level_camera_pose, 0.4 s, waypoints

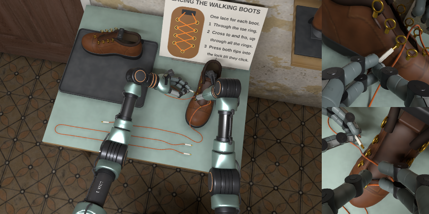R 190 1249 535, -19 94 28, 95 10 31, 7, tips 0 -13 145, 12 12 146, -12 12 146. L 118 1306 588, 87 50 -2, 10 -20 -97, 0, tips 0 4 146, 12 -4 148, -12 0 147. Base. Camera 2144, 1 93 36, 100 -1 0
R547812384481594528595510531007t500500500i500500500m500500500 L530826397587550498510480403000t500500500i500500500m500500500 B500500500

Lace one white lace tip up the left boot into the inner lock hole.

Rm500499500 Lt500495497i500506497m500503498
